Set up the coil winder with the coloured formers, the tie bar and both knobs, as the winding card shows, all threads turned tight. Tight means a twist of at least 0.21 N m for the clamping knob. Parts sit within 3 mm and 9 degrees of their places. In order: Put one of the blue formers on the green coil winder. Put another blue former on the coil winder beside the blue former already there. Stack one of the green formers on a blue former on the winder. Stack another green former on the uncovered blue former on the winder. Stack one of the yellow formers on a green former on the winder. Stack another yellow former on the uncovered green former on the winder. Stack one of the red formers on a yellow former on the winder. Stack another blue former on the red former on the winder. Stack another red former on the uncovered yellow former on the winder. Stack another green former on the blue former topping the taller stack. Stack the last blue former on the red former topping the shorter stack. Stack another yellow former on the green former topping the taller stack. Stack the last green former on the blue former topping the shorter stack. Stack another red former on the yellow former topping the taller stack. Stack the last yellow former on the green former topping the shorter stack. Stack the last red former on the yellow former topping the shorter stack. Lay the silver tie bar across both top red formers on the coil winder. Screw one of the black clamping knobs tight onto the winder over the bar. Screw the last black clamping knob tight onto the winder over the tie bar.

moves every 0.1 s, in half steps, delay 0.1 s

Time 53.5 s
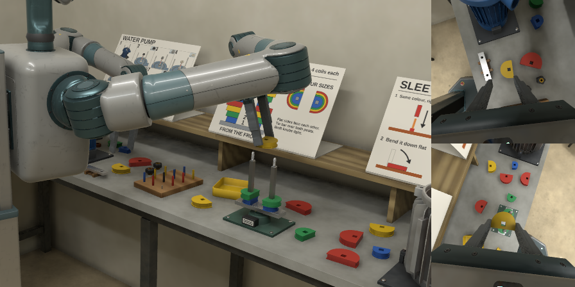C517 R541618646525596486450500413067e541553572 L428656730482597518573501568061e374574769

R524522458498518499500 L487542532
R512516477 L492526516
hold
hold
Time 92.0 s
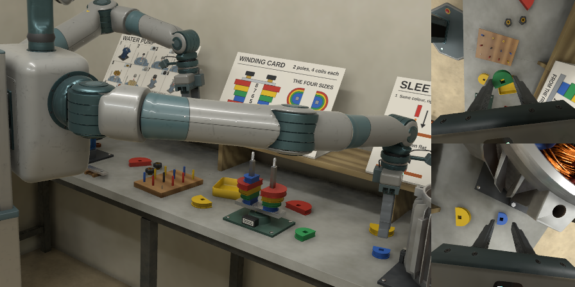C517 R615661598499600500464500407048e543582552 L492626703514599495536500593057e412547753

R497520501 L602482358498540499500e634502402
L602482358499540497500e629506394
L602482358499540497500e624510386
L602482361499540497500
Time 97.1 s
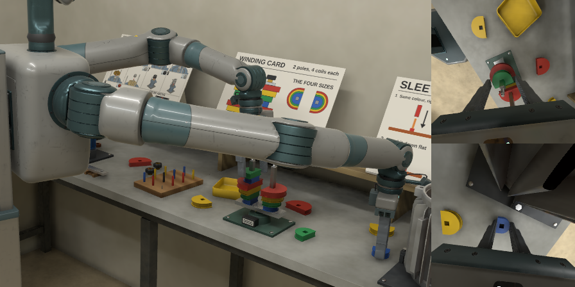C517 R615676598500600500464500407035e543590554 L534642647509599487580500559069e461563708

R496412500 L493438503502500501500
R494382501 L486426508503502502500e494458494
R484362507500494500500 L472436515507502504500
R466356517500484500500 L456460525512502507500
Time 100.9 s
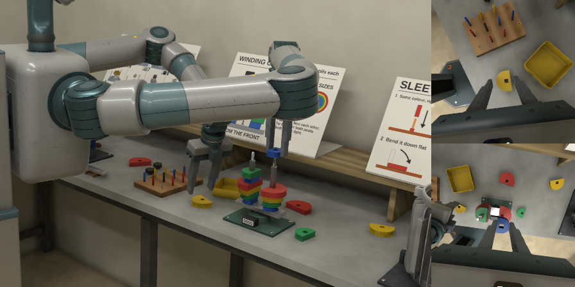C517 R548623637500600500579500438035e542562552 L496666671485596525585500553060e458563713

R497532501 L498554499500500500500
R497538501 L498536499
R498542499 L497518501500500500460
R497552501 L497506501500500500460
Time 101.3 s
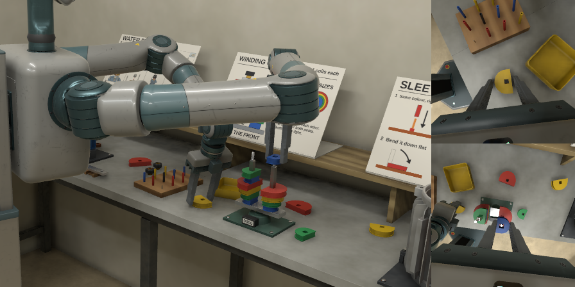C517 R548629637500600500579500439035e542565552 L496674671484596525585500553060e459570713

R497562501 L497500501500500500460
R498576499 L497500501500500500490
R497582501e504536505 L497500501500500500490
R497568501 L497500501500500500490
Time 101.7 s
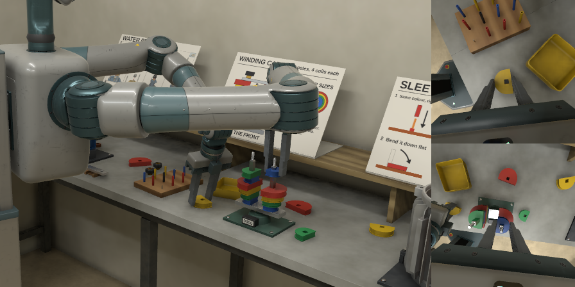C517 R548639637500600500579500439035e543569552 L496675671484596525585500553046e459570712

R497546501
R497522501
hold
R497502501
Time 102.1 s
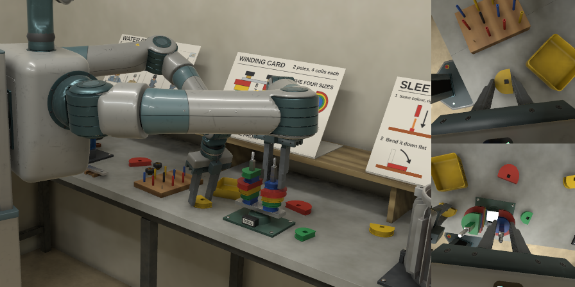C517 R548646637500600500579500439035e543573552 L496675671484596525585500553046e459570712

hold
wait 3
R498498499500500500512
hold
hold
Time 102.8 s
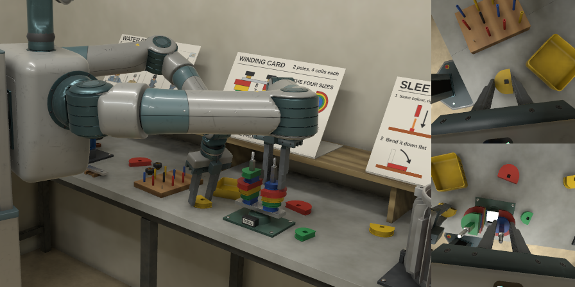C517 R548647637500600500579500439039e543573552 L496675671484596525585500553046e459570712

hold
R497486501 L497488501
R496464500 L498466499
R497432501 L505434496500506500500
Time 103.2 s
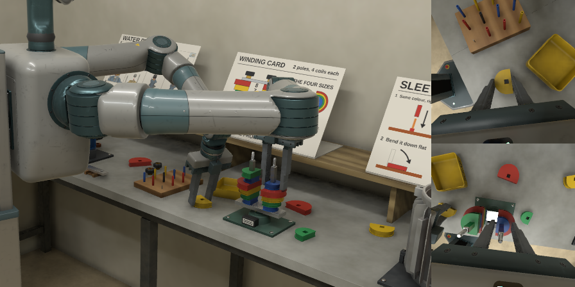C517 R548646637500600500579500439047e543573552 L496674671484596525585500553046e459570712

R496398500 L512404491500516500500e494440494
R502374497500502500500 L527380484500530500500e496428483
R512360488500504500500 L542368474500546500500e499420471
R536384473500510500500 L554362465500558500500e500420462
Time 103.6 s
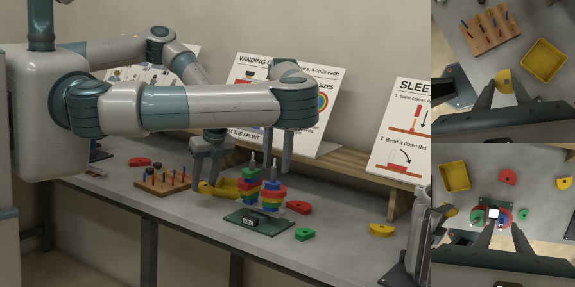C517 R548632637500600500579500439047e543568552 L499660669487596526589500545046e459562712

R565440451500518500500 L562362461500566500500
R582512440500522500507 L566362458500570500500
R581576442500522500500e498538461 L567362459500570500500
R567618452498520499500 L567364459500572500500
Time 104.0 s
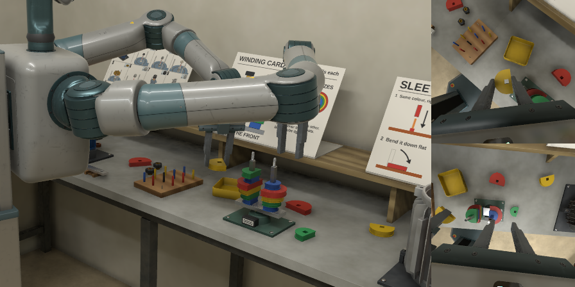C517 R558623630500600501573501432054e541563547 L509639663496596529599501512046e458550706

R552642462498516499500 L570368459501574498500e496446460
R540646470499512497500 L573388458501578498500e500458462
R528642477501508498500 L574420456501580498500e508482465
R517628484 L570462456500576500500e513506471
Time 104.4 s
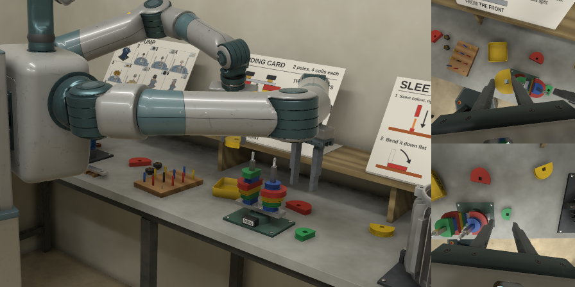C517 R566644624500600500567500426054e541571543 L520620657508596528596501473046e458541700

R507610493 L560500464500566500500e517524480
R501586498 L545522473498548499500
R499562502 L527532484499532497500
R497540501 L512528491
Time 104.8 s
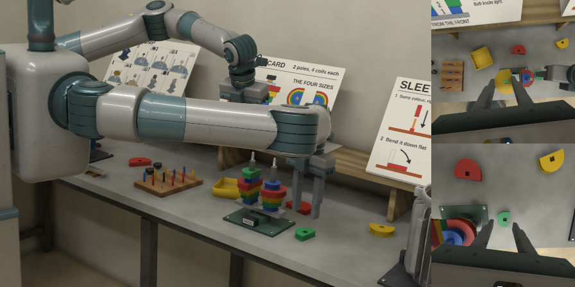C517 R568662623500600500566501425054e542579542 L530619651516596524582501442046e460543697

hold
hold
hold
hold
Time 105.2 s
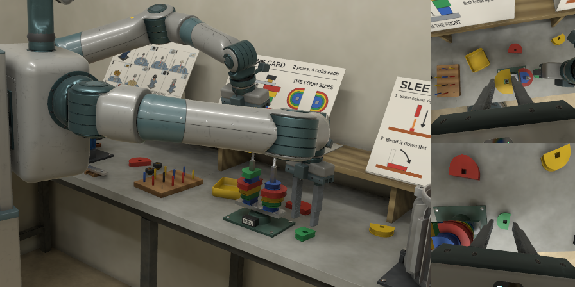C517 R568666622500600501566500425054e542582543 L531622651518596523579500438046e461545697

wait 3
R497522501 L496504500
R496546502498502499500 L496514500
R496560502 L496526500
R496556502 L497534501
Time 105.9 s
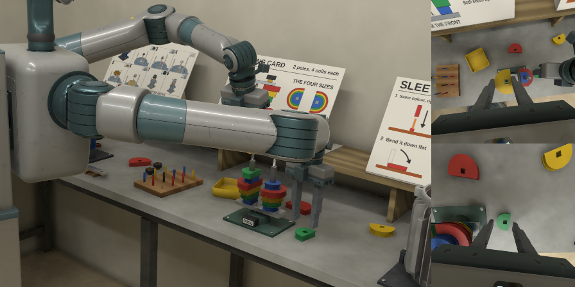C517 R568668623500600500566500425054e542583543 L531623650518596523579500438046e461546697

R499536502 L497538501
R497518501500500500460 L496540500
R497504501500500500460 L496548500
R497498501500500500460 L497554501e509530496
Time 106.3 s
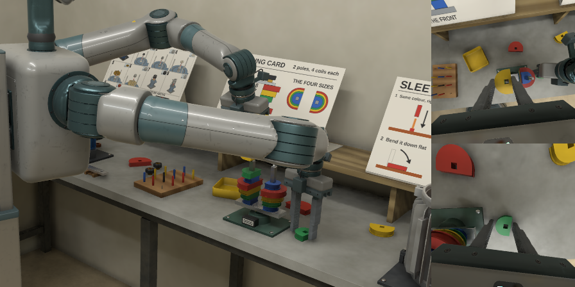C517 R568676623500600500566500425050e542586545 L531629650518596523579500438046e462549697

R497498501500500500490 L497548501
R497498501500500500490 L497536501
R497498501500500500490 L497520501
hold
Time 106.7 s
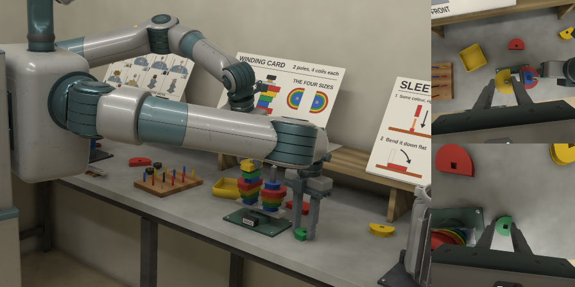C517 R568676623500600500566500425041e542587545 L531636650518596523579500438046e463553697

hold
hold
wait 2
L497498501500500500513
hold
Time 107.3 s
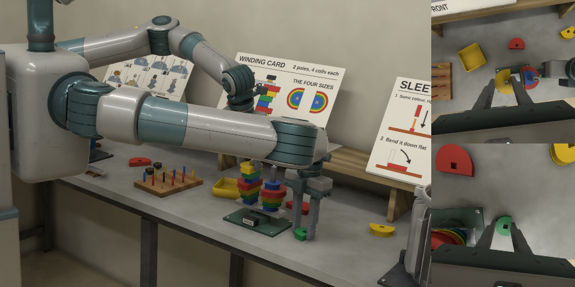C517 R568676623500600500566500425041e542587545 L531638650518596523579500438046e463553697

hold
hold
R497488501 L497486501
R497470501 L497464501
R497444501500506500500 L496432502
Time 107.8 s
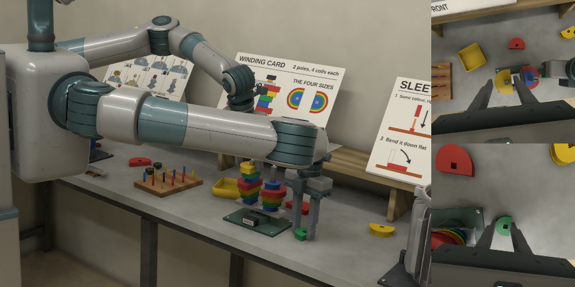C517 R568676623500600500566500425041e542587545 L531638650518596523579500438059e463553697

R494420501501512498500 L493398503500498500500
R492400502500522500500 L477388521500486500500
R488388504500532500500 L455398550500466500500e467438527
R486382508500544500500e500448500 L429434581500446500507e460448550
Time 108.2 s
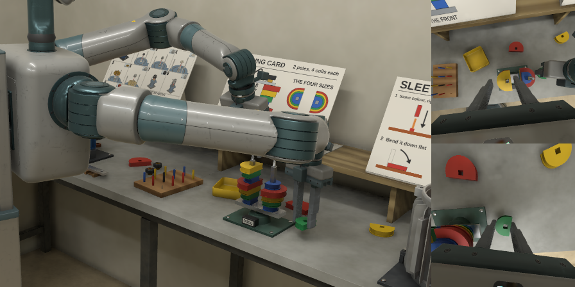C517 R568666623500600500562500421041e542583543 L531625651518596523579500439059e461547697

R484382511500558500500e500446504 L411474602500430500500e456464567
R481390512500570500500 L402510613500424500500e456484579
R478400512499580502500 L400532617499420502500e456500583
R477414514499586502500 L400542617499420502500e455508585
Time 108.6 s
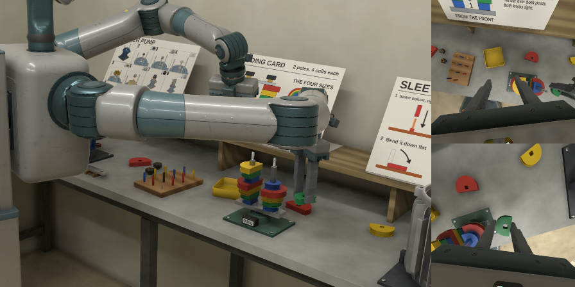C517 R566648624501600500538500408041e542574543 L519618665510596528594499467066e454540707

R475424513500590500500 L399546614499420502500e452514585
R474432515500592500500 L399548614502420501500e447516585
R474434515500594500500 L399548614502420501500e445520586
R474436515500596500500 L399548614502420501500e439524587
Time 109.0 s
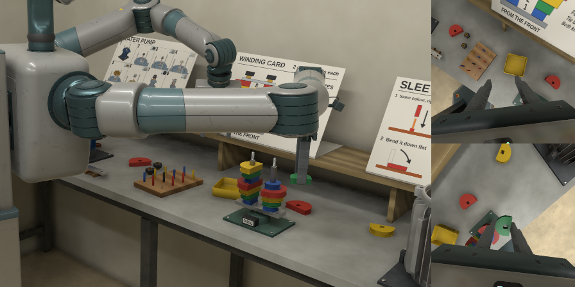C517 R563636626500600500492500400041e541569544 L504625682498596529600500509066e446540721

R476436516500596500500 L400548617499420502500e432524587
R474442515500594500500 L398548616499420502500
R474444515500594500500 L398548616499420502500
R474450515500594500500 L398548616502420501500
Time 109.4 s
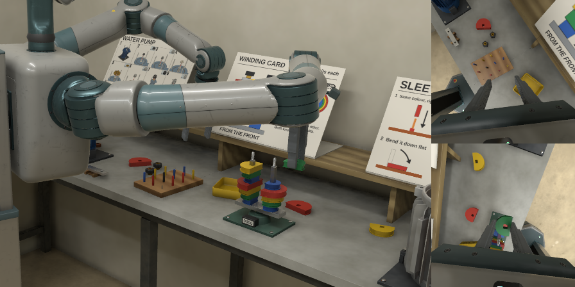C517 R560626629500600500445500417041e541564546 L489633700486596525587500550066e435543735

R474458515500596500500 L399548614502422501500e410530581
R474470515500596500500 L399548614502422501500e402530578
R474482515500596500500 L399548614500422500500e398532573
R474490515500596500500 L401548615500420500500e393536570
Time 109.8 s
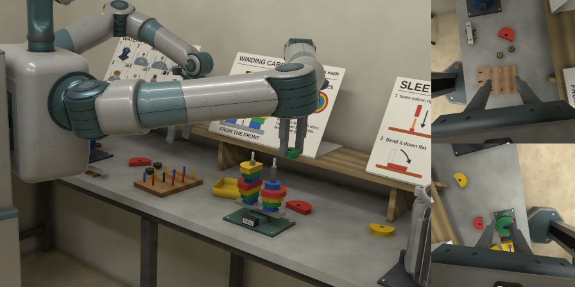C517 R556620631500600500411500454041e541560547 L474641718476596517558500581066e421548748

R473494516500596500500 L401548615500420500500e389538565
R476496516500594500500 L401548615500420500500e386538559
R477496514500590500500 L401548615500422500500e386538552
R478500512500584500500 L403548612502424501500
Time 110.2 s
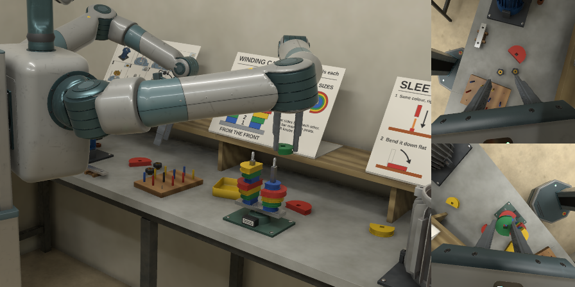C517 R552619633500600500400500503041e541558549 L459648736472596505519500598066e403553759

R479502511500576500500e499488513 L408546603502428501500
R482506510500566500500 L422548588502438501500e407558532
R486510508500554500500 L436552569500452500500e426560525
R490516505500542500500 L456550548500468500500e452556517
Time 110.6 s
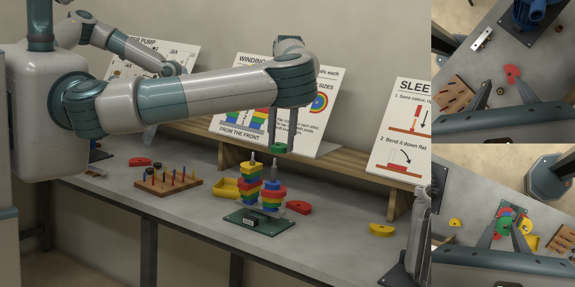C517 R549619636500600500410500544041e540556551 L445656752471596494480500598066e386559765

R492520502500530500500 L472544530500480500500e480538509
R494518501500520500500 L486532515e495524504
R497512498
hold
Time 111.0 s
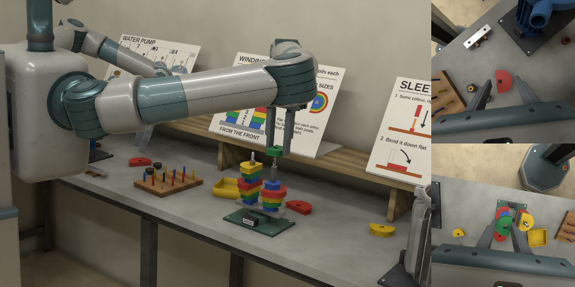C517 R548622637500600500421500561041e541556552 L440663759473596489465501594066e379566767

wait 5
R498498499
hold
L502498497
R499498497
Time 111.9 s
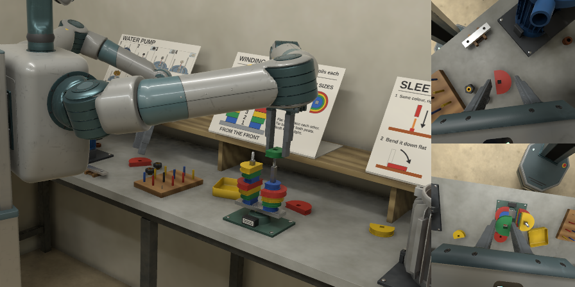C517 R548623636500600500422500563041e541556552 L440664759473596489465500594066e379567767

hold
hold
hold
hold
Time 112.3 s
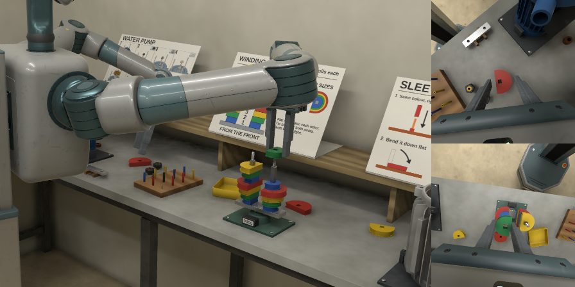C517 R548623636500600500422500563041e541556551 L440664759473596489465500594066e380567767

R497506498 L499524497
R497514498 L499548497
R499526497 L499562497
R499534497 L500556500
R499540497 L498538499
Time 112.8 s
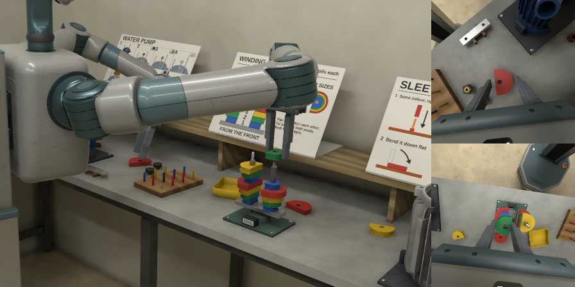C517 R548625636500600500422500563041e541557551 L440670759472596489465500594066e381570768

R498542499 L498520499501500498460
R498544499 L498506499501500498460
R498548499 L498500499503500499460
R499556497501500498500 L498500499500500500490
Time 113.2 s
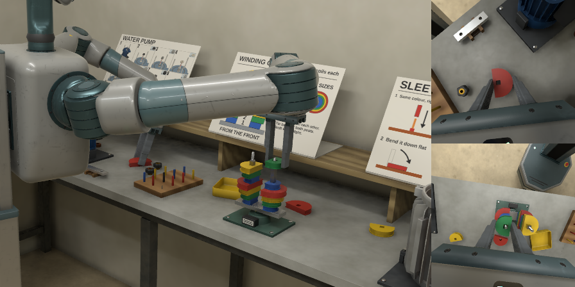C517 R548631636500600500422500563041e541560551 L440675759473596489465500594053e382572768

R499560497 L498500499500500500490
R499552497 L498500499500500500490
R499536497
R499520497
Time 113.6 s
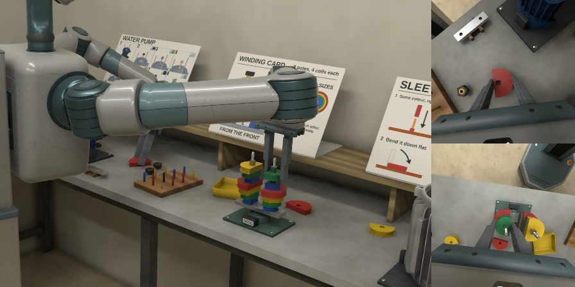C517 R548640636500600500422500562041e542565551 L440675759473596489465500594053e382572768

hold
hold
hold
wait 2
R499500497500500500512
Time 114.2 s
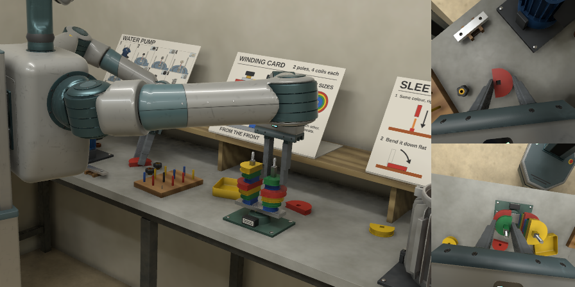C517 R548643636500600500422500562041e542566551 L440675759473596489465500594053e382572768

hold
hold
hold
R497486501 L500488496
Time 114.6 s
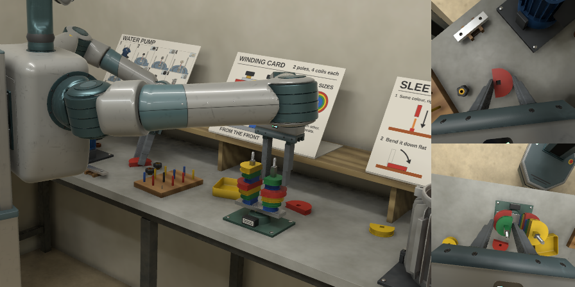C517 R548643636500600500422500563053e542566551 L440675759472596490465500594053e382572768

R497468501 L506468490500498500500
R498442499e497470505 L521444473500496500500e518470494
R498416499e495456504 L542428448500492500500e535462489
R508398498 L563424421500488500500e559462485
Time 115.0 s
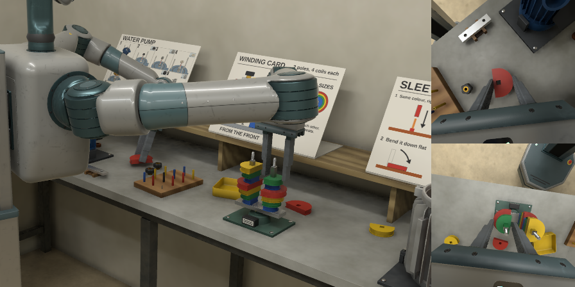C517 R548638636500600500422500563053e542565551 L442670757473596489464500593053e382571767

R525394497501502498500 L581430400500486500500e579466478
R551406497505506496500 L592436385500484500500e595468472
R580426496506512494500 L599440378500484500500e604470465
R605454494510516492528 L600442376500482500500e608468459
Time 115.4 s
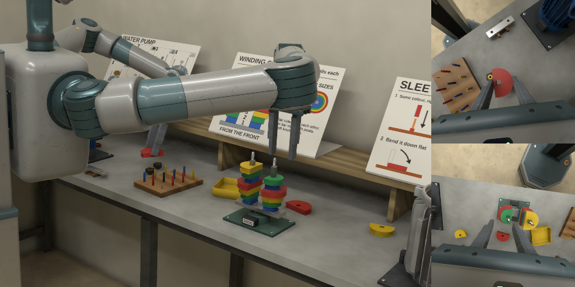C517 R553623636501600501423500564053e541557551 L454660742473596488457500590053e392565765

R624484494511518490500 L601442374500482500500
R635506494512518488500 L599442373498482499500
R640520495510520487500 L599442373498482499500
R641528496511520486500 L599444373498482499500e604474438
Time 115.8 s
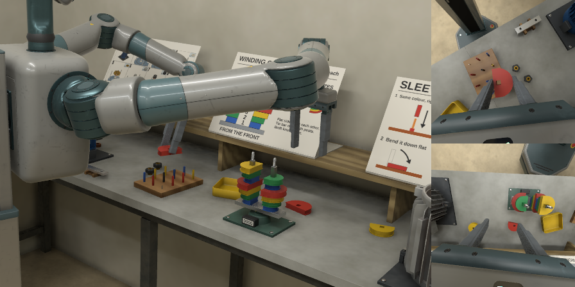C517 R572620636506600507429499571081e541557550 L470651723474596486449499586053e408559758

R641530496511520486500 L600444376498482499500e607472430
R641532496511520486500 L600444376498482499500
R642532494509520485500 L600442376500482500500
R642534494509520485500 L598442375501482498500
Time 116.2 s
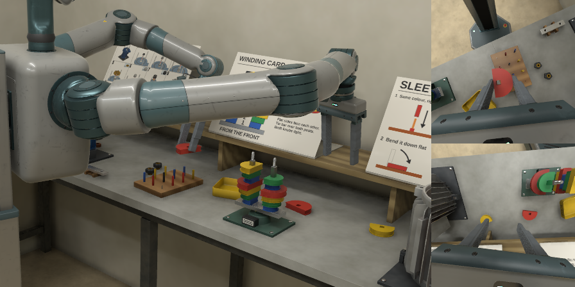C517 R594625635512599511437499578081e542561553 L486643704476596483441500581053e424555748

R641536496509520485500 L598442375501482498500e597480407
R629548497508518484500 L597444377499482497500e593482402
R607566498507516485500 L597444377498484499500e591484394
R578590499505512489500 L597444377498484499500e587490389
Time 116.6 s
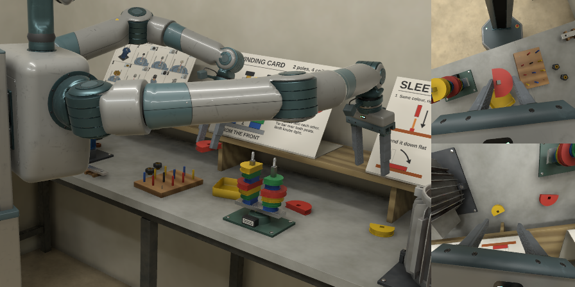C517 R615631634520597514445499584081e543566561 L502634685478596481433499575053e439551735

R552608499504508490500 L598442375498482499500e584494383
R531616500 L596444378499482497500e582500379
R513614501 L589448386499484497500e573500378
R503600499 L578458400501486498500
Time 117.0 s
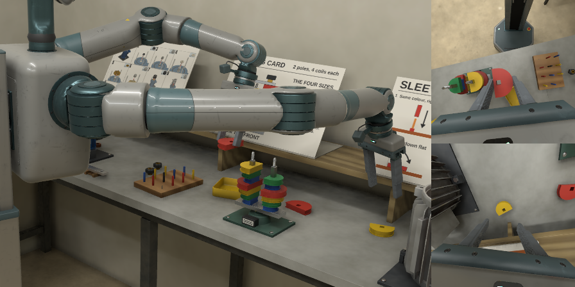C517 R624648634525596515449500586081e544574566 L517626666479596479427499568053e452549717

R497586501 L567470414499488497500
R496568500 L551486433498490499500
R497550501 L535500451498492499500
R496532502 L521506470
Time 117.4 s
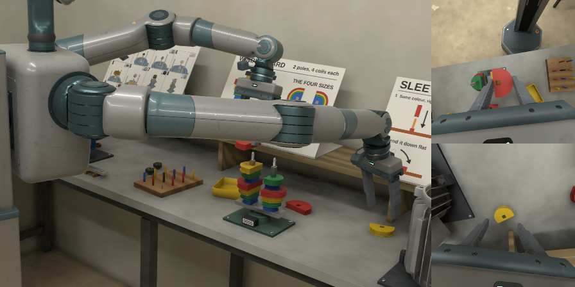C517 R625661634525596515449500586081e544582568 L528621653481596477423500564053e461550701

L509504485
hold
R496498500
hold
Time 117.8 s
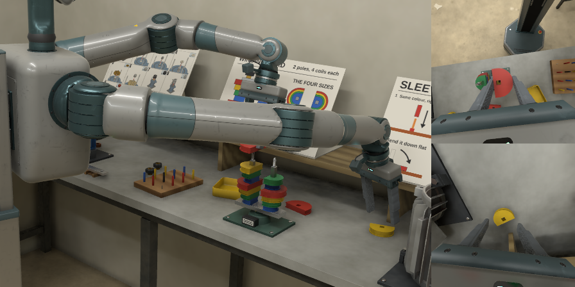C517 R625665634525596515449500586081e544584568 L530622650481596477422500562053e463552697

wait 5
R494494501 L493498503
hold
L493498503
hold
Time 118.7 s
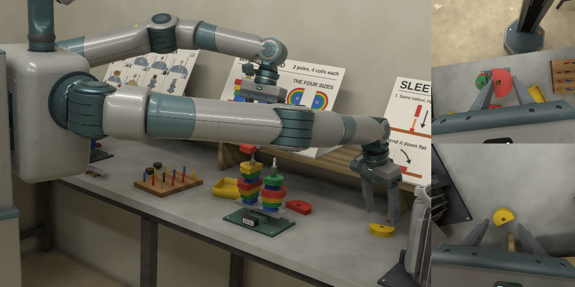C517 R625665634525596515449500586081e544584568 L530623650481596477422500562053e463552697

hold
hold
R494522501500502500500 L496504500
R494546501 L495514497
R494562501 L497526498
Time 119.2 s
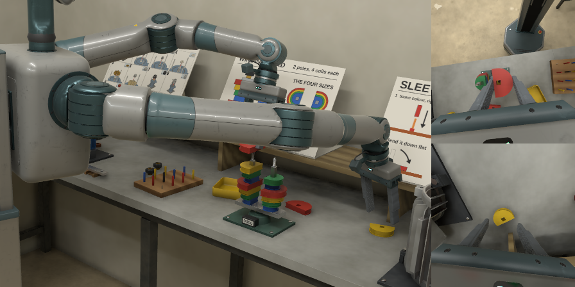C517 R625665634525596515449500586081e544585568 L530623650482596477422500562053e463552697

R496556502 L496534500
R497536501 L497538501e509522494
L496540500
R496504500 L496538500
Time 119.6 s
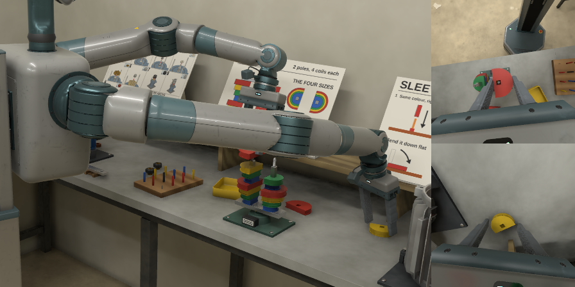C517 R624674635525596515450500587081e544590570 L530628650481595477422500562053e463554698

R496498500500500500460 L496534500
R496498500500500500460 L497524501
R497498501500500500460
R496496500500500500490
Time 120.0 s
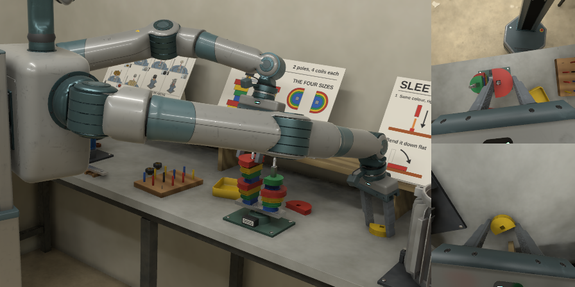C517 R624675635525596515450500587068e544590571 L530633650481596477422500562053e464557698

R496496500500500500490
R496496500500500500490
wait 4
L496498500501500498512
hold
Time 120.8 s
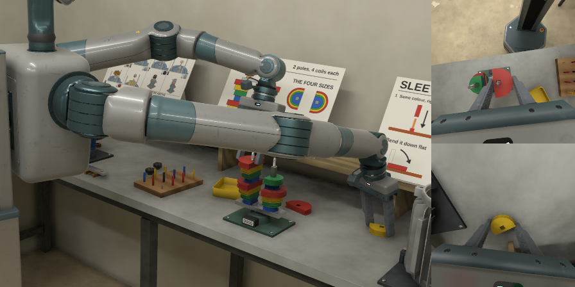C517 R624675635525596515450500587068e544590571 L530634650481596477422500562053e464557698

hold
hold
R497486501 L496486502
R497466501 L496464502
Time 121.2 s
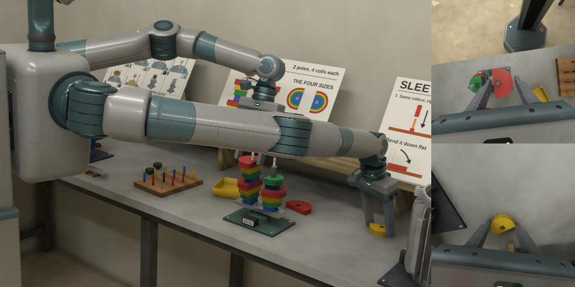C517 R624675635525596515450500587068e544590571 L530634650482596477422500562065e464557698

R497440501 L487438513500496500500
R496412500 L471420532503488499500
R494390499 L450430561504476498478e449436572
R494372499e501434494 L429462592508462495500e427436607
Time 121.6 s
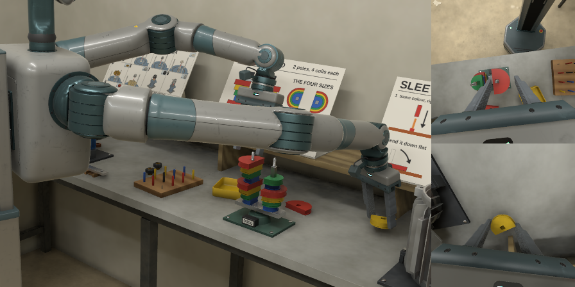C517 R625666635525596515450500587068e544587569 L528626652483596478420500560065e462553700

R486364500500496500500 L412500615508454495500e409446627
R474366500500490500500 L403530626508448495500e400458631
R452376501500480500500 L402546628509448496500
R427392500500468500500 L402552625509448496500
